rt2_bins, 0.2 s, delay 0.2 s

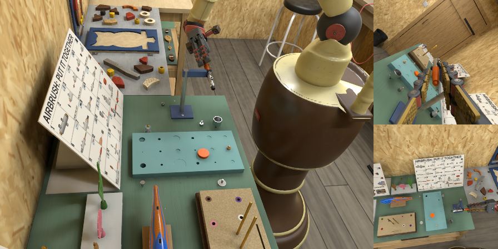R 437 -16 171, -4 100 0, 55 2 83, 23. Base. Camera 634 854 713, -13 -72 -68, -99 9 10

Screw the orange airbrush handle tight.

0 128 128 128 129 127 129 236 128 128 128
